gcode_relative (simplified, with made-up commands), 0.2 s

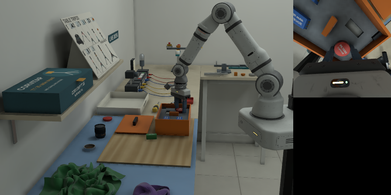R 423 -274 85, 0 0 -100, 44 -90 -1, 51. Base. Camera 923 1564 743, -16 -94 -29, -98 17 -2

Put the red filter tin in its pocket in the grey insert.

G91 G1 X0.0 Y0.0 Z1.2 A0.0 B0.0 C0.0 S64.7
